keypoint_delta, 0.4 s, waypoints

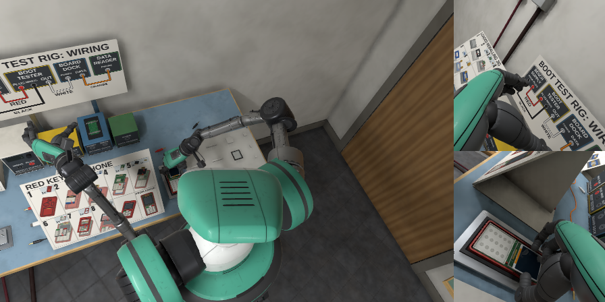R -75 1302 644, 1 100 0, -93 1 -37, 23, tips 16 20 107, 17 72 108, 7 45 63, -10 43 56, -22 41 51. L -407 866 556, -12 27 96, 99 4 11, 96, tips 15 12 123, 21 -106 124, 4 -106 125, -13 -107 122, -28 -104 102. Base. Camera 1326, 10 86 50, 99 -11 0

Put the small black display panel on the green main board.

R495505495485501495514500506t500506498i501493497m500500501r500500500l501499501 L501500500500500500500500500 B500500500
